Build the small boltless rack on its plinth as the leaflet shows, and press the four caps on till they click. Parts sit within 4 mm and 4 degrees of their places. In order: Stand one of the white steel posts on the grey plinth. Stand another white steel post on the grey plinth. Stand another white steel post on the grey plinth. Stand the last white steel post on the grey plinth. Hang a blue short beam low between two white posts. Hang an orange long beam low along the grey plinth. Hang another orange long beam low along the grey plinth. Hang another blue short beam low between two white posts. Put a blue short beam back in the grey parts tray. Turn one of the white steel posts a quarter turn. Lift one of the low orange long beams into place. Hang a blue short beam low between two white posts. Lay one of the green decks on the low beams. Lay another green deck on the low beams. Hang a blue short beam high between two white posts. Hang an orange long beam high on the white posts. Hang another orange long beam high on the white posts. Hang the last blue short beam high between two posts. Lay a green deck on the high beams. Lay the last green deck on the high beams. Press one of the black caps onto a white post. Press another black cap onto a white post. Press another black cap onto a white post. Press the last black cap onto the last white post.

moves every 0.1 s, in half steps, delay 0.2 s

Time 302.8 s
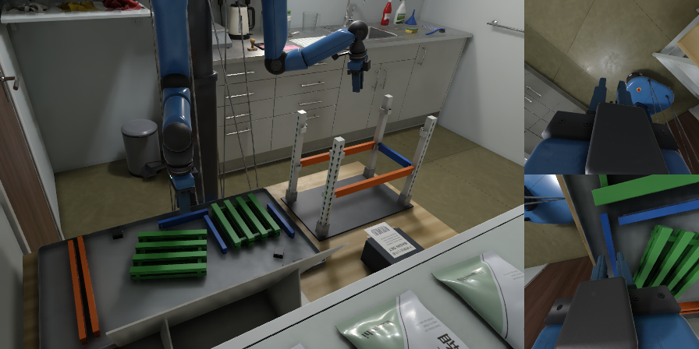C534 R451668454500600500546500411021e435605532 L605628614521597508458516411021e520605609

L531490638495440485500
L529488636495442485500
L527486637494442483500
L523486632494446483500
L520488618494454483500
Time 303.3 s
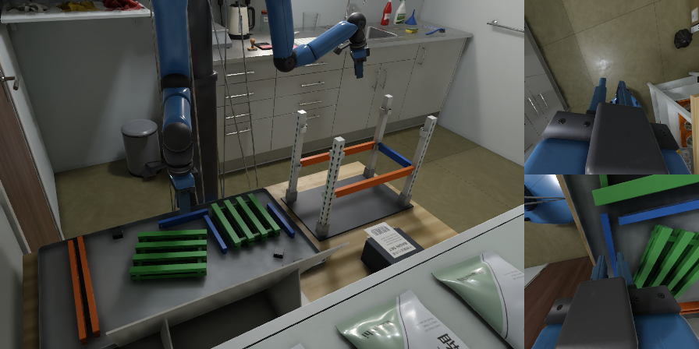C534 R451668454500600500546500411021e435605532 L613625651528595514514511402021e529603616

L515490594495464485500
L511492564496474489500
L505494537498484494500
L501498515
hold
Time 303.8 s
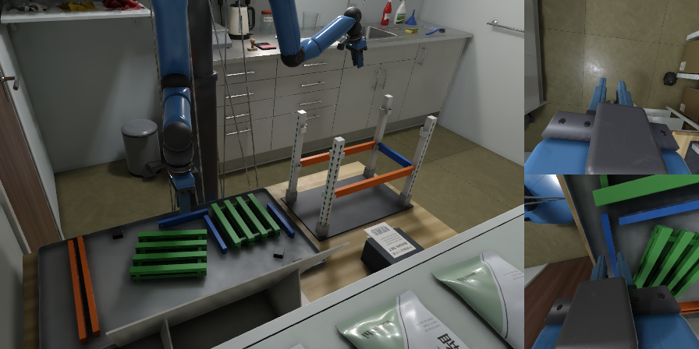C534 R451668454500600500546500411021e435605532 L617623672534592518543502410021e535601622

L500500500502500499500
hold
hold
hold
hold
R499512498
